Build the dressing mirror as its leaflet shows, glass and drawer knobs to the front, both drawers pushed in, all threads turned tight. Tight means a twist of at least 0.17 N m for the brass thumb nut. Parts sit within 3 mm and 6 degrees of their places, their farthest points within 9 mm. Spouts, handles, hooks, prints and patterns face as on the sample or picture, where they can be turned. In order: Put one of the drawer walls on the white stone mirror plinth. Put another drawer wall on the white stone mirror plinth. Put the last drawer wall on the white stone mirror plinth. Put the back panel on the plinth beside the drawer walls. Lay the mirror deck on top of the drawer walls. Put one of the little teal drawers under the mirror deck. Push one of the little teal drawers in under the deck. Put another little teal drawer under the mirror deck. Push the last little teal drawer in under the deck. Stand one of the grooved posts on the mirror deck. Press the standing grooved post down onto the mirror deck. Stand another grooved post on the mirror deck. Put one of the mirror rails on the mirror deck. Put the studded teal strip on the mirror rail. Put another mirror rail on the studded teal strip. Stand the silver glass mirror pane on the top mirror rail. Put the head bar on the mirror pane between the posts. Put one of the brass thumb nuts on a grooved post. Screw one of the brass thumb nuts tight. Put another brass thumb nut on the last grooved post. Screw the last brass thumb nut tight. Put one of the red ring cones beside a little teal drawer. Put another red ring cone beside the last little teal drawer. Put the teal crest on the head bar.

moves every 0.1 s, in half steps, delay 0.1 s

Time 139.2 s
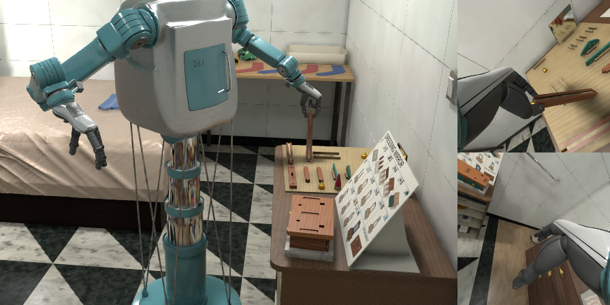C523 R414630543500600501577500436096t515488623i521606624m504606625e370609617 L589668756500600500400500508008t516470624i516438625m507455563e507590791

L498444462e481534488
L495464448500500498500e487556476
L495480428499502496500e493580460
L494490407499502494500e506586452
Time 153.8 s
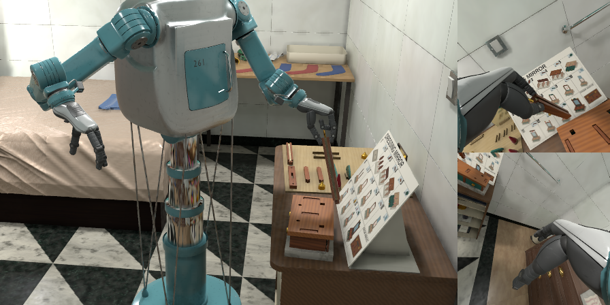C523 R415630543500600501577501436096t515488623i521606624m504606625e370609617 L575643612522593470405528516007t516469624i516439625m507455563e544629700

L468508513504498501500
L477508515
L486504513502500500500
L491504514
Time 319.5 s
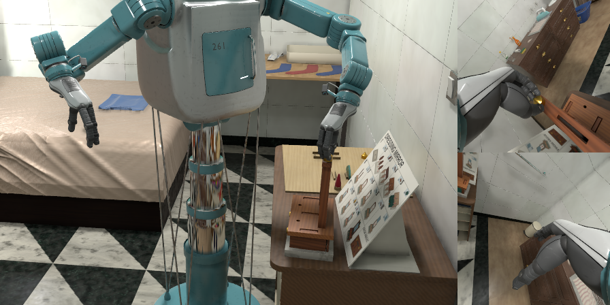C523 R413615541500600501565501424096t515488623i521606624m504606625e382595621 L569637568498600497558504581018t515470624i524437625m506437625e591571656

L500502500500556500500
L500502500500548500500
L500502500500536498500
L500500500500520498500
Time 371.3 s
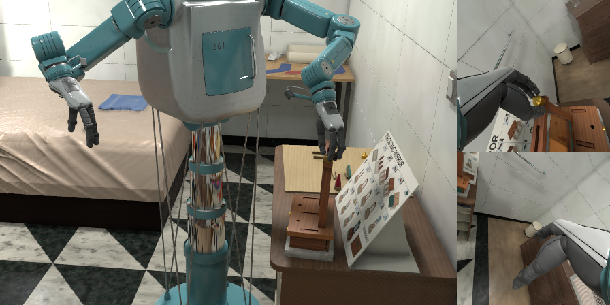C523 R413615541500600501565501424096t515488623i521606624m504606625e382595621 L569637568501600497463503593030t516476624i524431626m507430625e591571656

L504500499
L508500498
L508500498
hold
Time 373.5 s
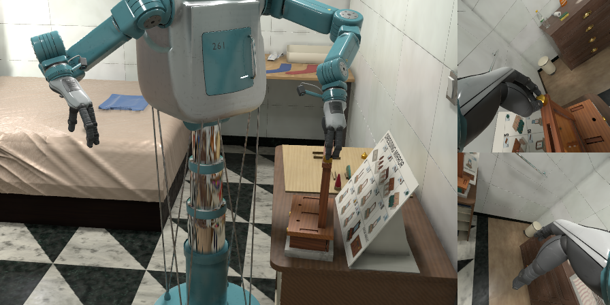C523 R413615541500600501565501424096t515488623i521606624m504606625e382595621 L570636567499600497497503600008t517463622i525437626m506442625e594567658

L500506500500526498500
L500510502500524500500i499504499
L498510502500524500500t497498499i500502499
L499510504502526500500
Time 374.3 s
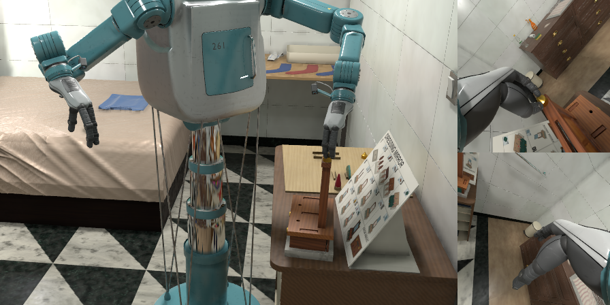C523 R413615541500600501565500424096t515488623i521606624m504606625e382595621 L570636567499600496532504595010t515466623i523439624m506442624e594566658

L499508504502526500500
L498508502502526500500
L498508502502524500500t501497500
L498508502502524500500
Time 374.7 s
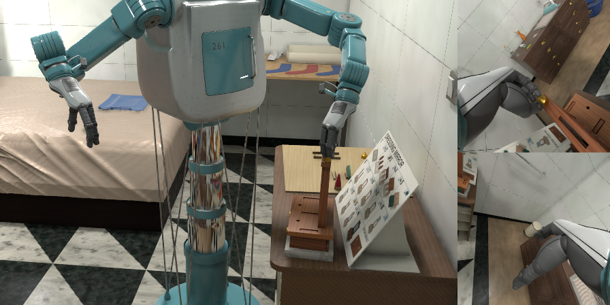C523 R413615541500600501565500424096t515488623i521606624m504606625e382595621 L570636567498600496549504587010t514466623i524439625m506442624e593570657

L499508504502526500500
L499508504500526502500t500497499
L498510502500526502500
L498510502502526500500t499498499
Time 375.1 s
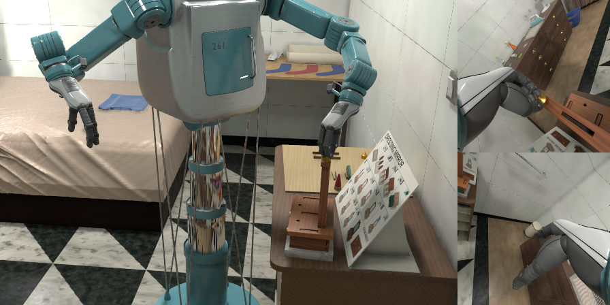C523 R413615541500600501565501424096t515488623i521606624m504606625e382595621 L570636567497600497563504577010t516465624i524439625m506442624e590572655

L499508504502526500500t500498499
L499508504502524500500
L499508504502524500500
L499508504502524498500
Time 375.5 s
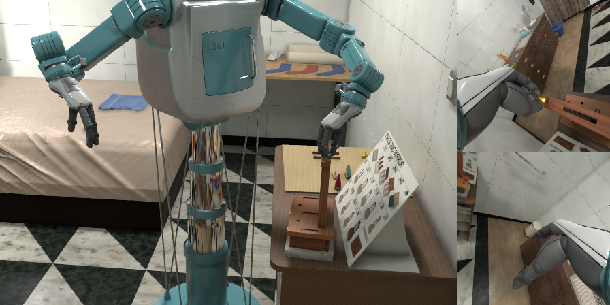C523 R413615541500600501565501424096t515488623i521606624m504606625e382595621 L570636567496600497576505565009t516464623i524438625m506442624e586573651

L501508504502522498500
L501508504502518500500
L501510506502512500500
hold
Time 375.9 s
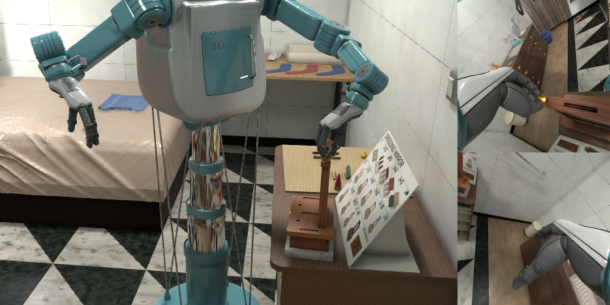C523 R413615541500600501565501424096t515488623i521606624m504606625e382595621 L570636567496600497585504553009t516464623i524438625m506442624e581573645

L501508506
hold
hold
L501502504
L501492504
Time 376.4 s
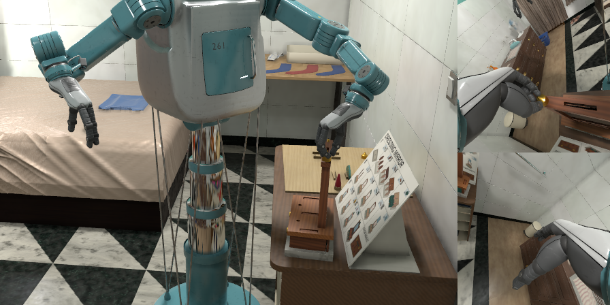C523 R413615541500600501565501424096t515488623i521606624m504606625e382595621 L570636567496600498586504551009t516464623i524438625m506442624e580573645

L500482502t500498500
L500476500i500503500
L500472500t500498500i500502500m500501500e513482503
L500474498t500497499i500502499m500502499e511480504
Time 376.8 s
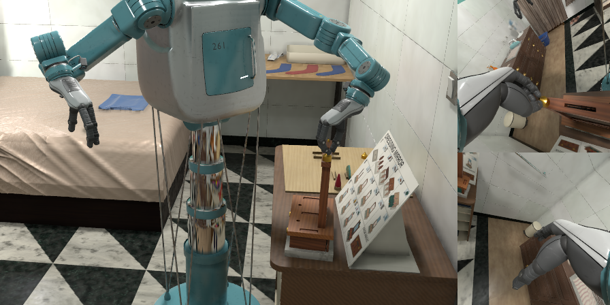C523 R414615541500600501565501424096t515488623i521606624m504606625e382595621 L570632567497600498586504551006t516462623i524441625m506442624e581571646

L500484498498500502500t499503502i500500501m500500501
Lt500497500i500502500m500502500
L500500502500500500500t499505502i500498501m500498501
Lt500502501i500499501m500499501
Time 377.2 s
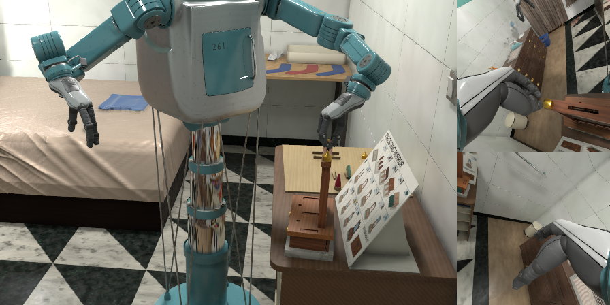C523 R413615541500600501565501424096t515488623i521606624m504606625e382595621 L570629567496600497586505551003t516461623i524443625m506443625e583569646

Li500499501
Lt500502500i500499500m500499500
L500500500500492500500t500507500i500494500m500493500
L500500500502480500500t500512500i500488500m500488500
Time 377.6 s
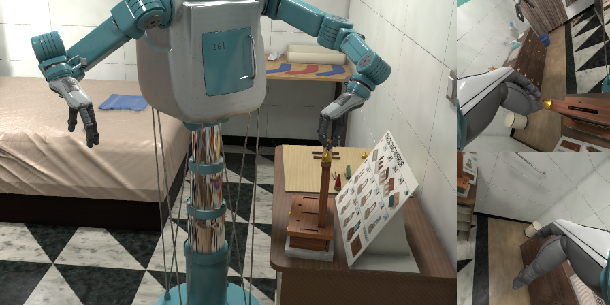C523 R413615541500600501565501424096t515488623i521606624m504606625e382595621 L570629567496600498586504552009t515465624i524441626m506441625e583569646

L498500502502464500500t500511500m500489500
L498500502500450500500
L498502502500446500500
L498502502500448500500e531476532
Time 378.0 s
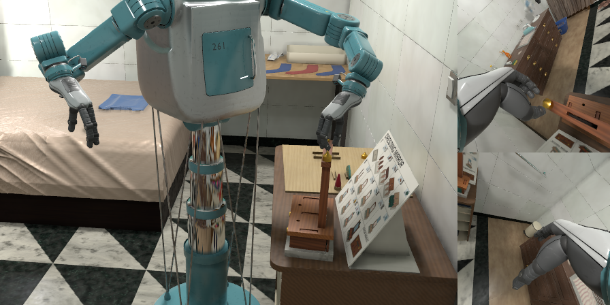C523 R413615541500600501565501424096t515488623i521606624m504606625e382595621 L570629568498600498567503574032t515477624i524430626m506429625e590569653

L498502500498452500500
L498502500498456500500
L498504500500458502500
L500502500500460502500
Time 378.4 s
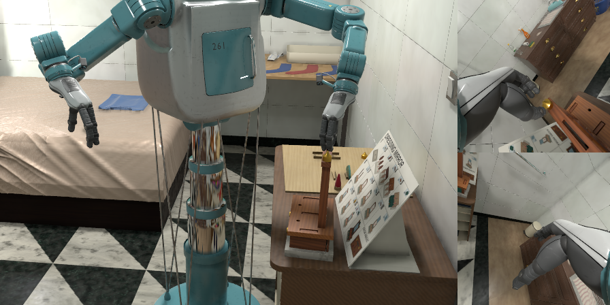C523 R413615541500600501565501424096t515488623i521606624m504606625e382595621 L570629568499600496539504592033t515477624i524430626m506429625e595563658

L498504502500462500500
L498504502500460500500e502482498
L498504500500456502500
L498504500500452502500
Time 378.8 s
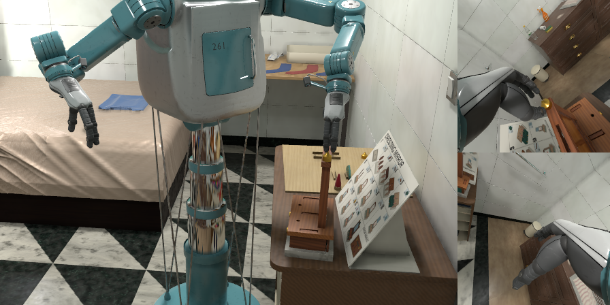C523 R413615541500600501565501424096t515488623i521606624m504606625e382595621 L570630568500600496511504599033t515477624i524430626m506429625e596559658

L498506500500444500500
L498508500500438500500
L500506498500444500500
L500506498500458500500
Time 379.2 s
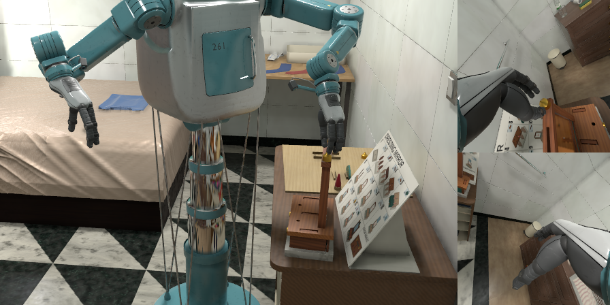C523 R413615541500600501565501424096t515488623i521606624m504606625e382595621 L569632568501600497470503595033t515477624i524430626m506429625e594563657

L500512500500476500500e486508485
L500520500
L500522500
L500524502
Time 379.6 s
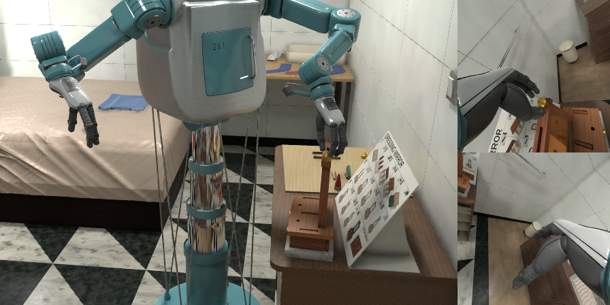C523 R413615541500600501565501424096t515488623i521606624m504606625e382595621 L569635568501600497456503590033t515477624i524430626m506429625e592565654

L500516500
hold
L500500500
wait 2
Lt500498500i500503500m500501500
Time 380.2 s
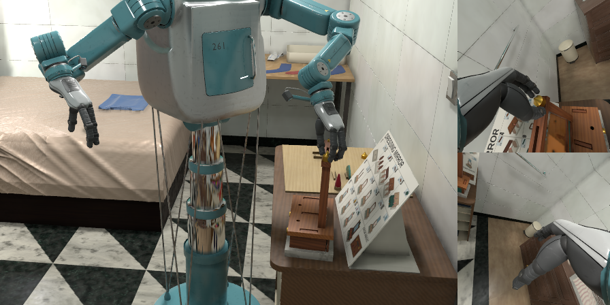C523 R413615541500600501565501424096t515488623i521606624m504606625e382595621 L569637568501600497457503590033t515477624i524430626m506429625e591567654

L500500498500502500500t500493500i500508500m500507500
L500500498500504500500t500488500m500512500
Li500507499
L502500500500504500500t500502500i500502500
L500500500500506500500t501493497i499506498m500503498
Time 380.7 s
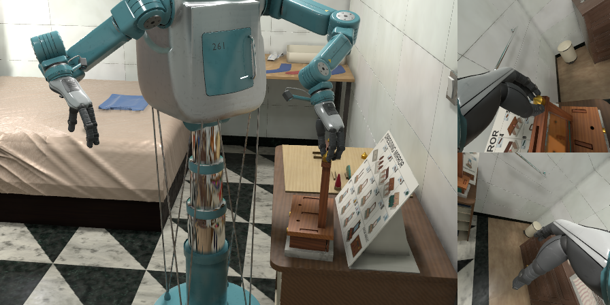C523 R413615541500600501565501424096t515488623i521606624m504606625e382595621 L569637568501600497458503591019t515471625i524436626m506437626e591567654

L500500500500510500500t502481494i498511497m500507496
L500500500500516500500t503470489i498514495m500511494
L500500500500520500500t503468487i498516494m499513494
L500500500500524500500i497517494m499513494
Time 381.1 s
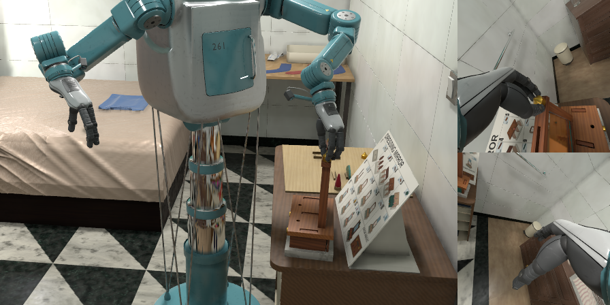C523 R413615541500600501565501424096t515488623i521606624m504606625e382595621 L569637568501600497467503594016t516470624i524438626m507439625e592567655

L500500500500524500500
L502498500500524500500e507484505
L502498502500524500500t500471488
L500500500500524500500
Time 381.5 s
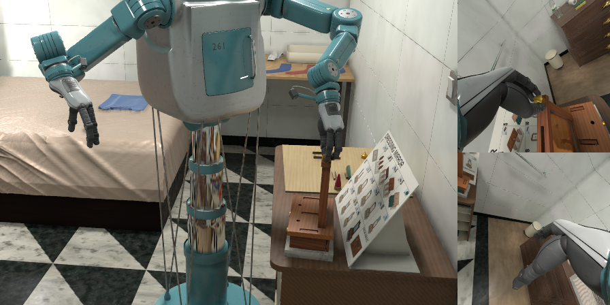C523 R413615541500600501565501424096t515488623i521606624m504606625e382595621 L569637568500600497482503598016t518469624i523437626m506440625e593565656

L500500500500518500500t498473489m500510495
L500498500500512500500
L500498500500510500500t496474490i498517494m500509496
L500500500500498500500
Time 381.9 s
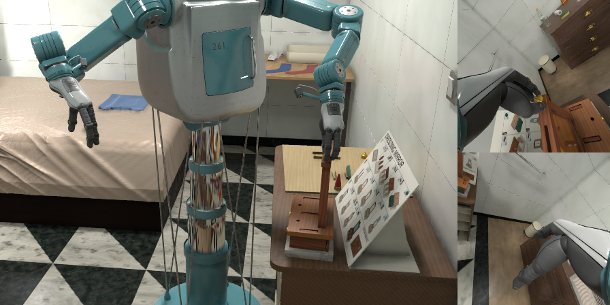C523 R413615541500600501565501424096t515488623i521606624m504606625e382595621 L569637568500600497495503600016t519469624i523437626m506440625e594563657

Lt495474490
hold
hold
hold
L498500500500516500500
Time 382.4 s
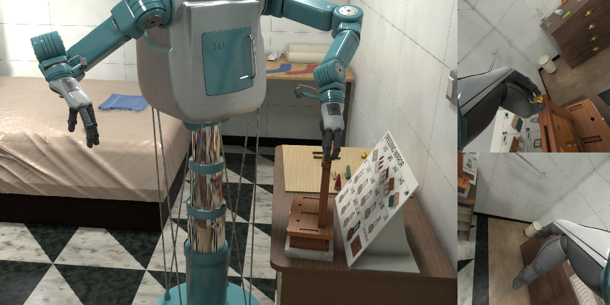C523 R413615541500600501565501424096t515488623i521606624m504606625e382595621 L569637568500600497493503600016t518469624i524437626m506440625e594564657

L500500500500526500500t494475490i498516494
L502500500500520500500
hold
Lt494476491i497514495m500509496
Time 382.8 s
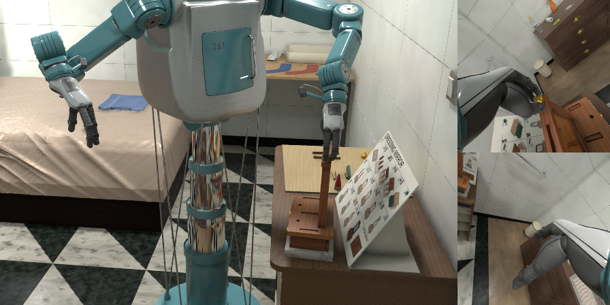C523 R413615541500600501565501424096t515488623i521606624m504606625e382595621 L569637568500600497505503600015t518469624i525438626m506440625e594562657

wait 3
Lt493476490
hold
hold
Lt496487496i498507498m500505498
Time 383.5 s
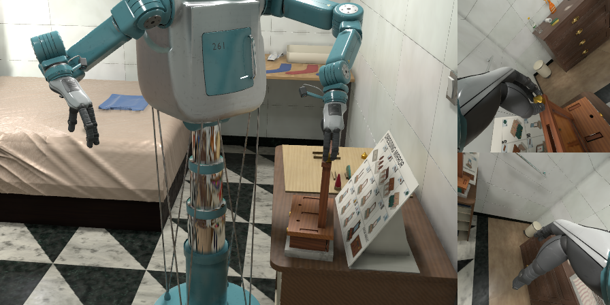C523 R413615541500600501565501424096t515488623i521606624m504606625e382595621 L569637568500600497505503600016t517469624i525438626m505440625e594562657

Lt501500500i500500501m500501500
Lt500501500i500499500m500499500
Lt500501500i500499500m500498500
Lt499501500i500498499m500498500
Lt499502500i500498500m500497500
Lt498505500i500495499m500494500
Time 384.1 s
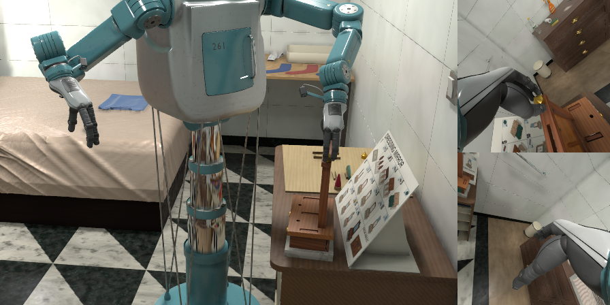C523 R413615541500600501565501424096t515488623i521606624m504606625e382595621 L569637568500600497506503600021t518472624i525435626m505437625e594562657

Lt498504500i499497500m501495500
Lt498501500
Li499500500
hold
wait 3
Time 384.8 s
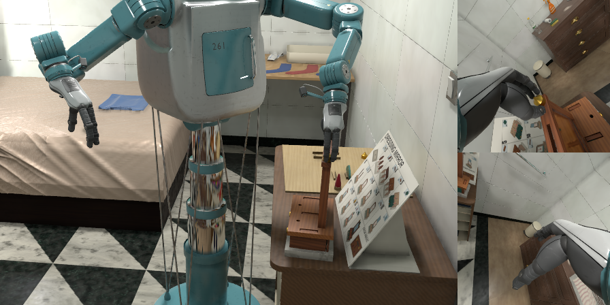C523 R413615541500600501565501424096t515488623i521606624m504606625e382595621 L569637568500600497506503600028t516475624i524432626m506432625e594562657

L500492500t500505500i500495500m500494500
L500480500t500511500i500489500m500489500
L500466500t500511500i500489500m500489500
L500458500
L502464502500498500500
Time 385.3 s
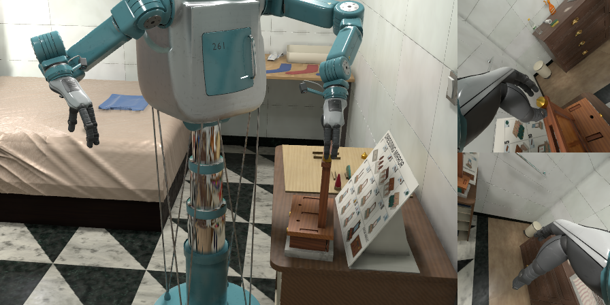C523 R413615541500600501565501424096t515488623i521606624m504606625e382595621 L569632568500600497506503600049t515485625i524421626m506421625e596559658

L500478502
L500490502500498500500
L500496500
hold
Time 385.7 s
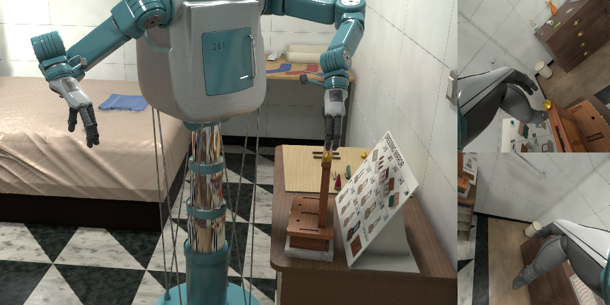C523 R413615541500600501565501424096t515488623i521606624m504606625e382595621 L570628568500600497505503600052t515486624i524420626m506420625e596557658

hold
hold
Le501520506
Le501550512
Le500562520
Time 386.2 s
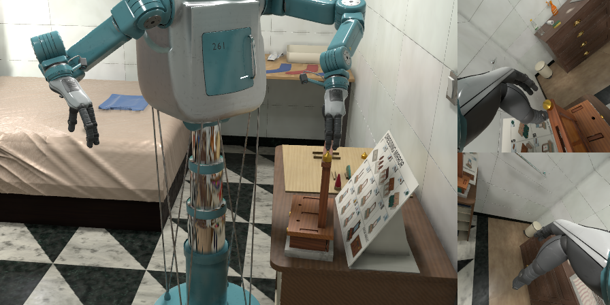C523 R413615541500600501565501424096t515488623i521606624m504606625e382595621 L569628568500600496505504600052t515487624i524420626m506420625e596558659

Le493568516
Le489566515
Le484564512
Le477564509
